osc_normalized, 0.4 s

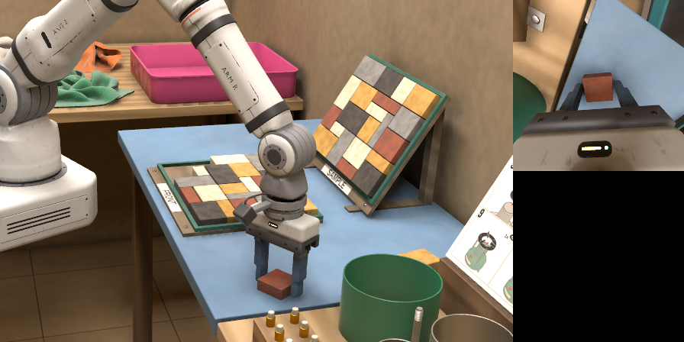R 212 -553 17, 1 0 -100, -14 99 0, 61. Camera -619 -1353 661, 64 67 -37, 73 -68 5

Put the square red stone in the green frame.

[0.000, 0.000, 0.000, 0.000, 0.000, 0.000, 0.25]
